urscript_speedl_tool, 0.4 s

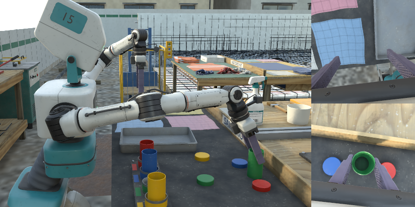R 369 481 1126, 42 91 5, 12 0 -99, 54. L -76 329 1621, 0 100 0, 12 0 -99, 128. Base. Camera 558, 0 24 97, 100 0 0

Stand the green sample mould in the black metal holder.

speedl(in_tool([0.000, 0.001, 0.000, 0.00, 0.00, 0.00]), a=5) # right
rq_move(155) # right
speedl(in_tool([0.000, 0.000, 0.000, 0.00, 0.00, 0.00]), a=5) # left
rq_move(0) # left
set_base([0.000, 0.000, 0.000])
